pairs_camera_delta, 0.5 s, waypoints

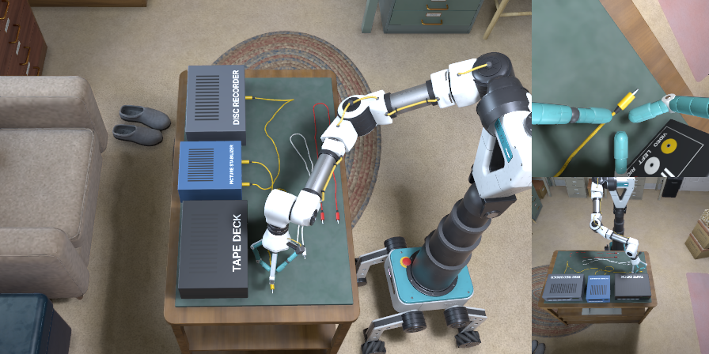R 21 307 1845, -7 79 62, -91 20 -35, 21, tips 0 -17 167, 15 8 167, -15 9 167. Base. Camera 1785, 2 -50 -86

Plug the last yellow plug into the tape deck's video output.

position x=-3 y=+44 z=+26 rotation rx=-0.1 ry=-1.6 rz=-2.5 grip=-1 thumb thumb_x=+0 thumb_y=+1 thumb_z=-1 index index_x=+0 index_y=+0 index_z=+0 middle middle_x=+0 middle_y=-1 middle_z=+0 | base forward=+0 left=+1 turn_left=+0.0
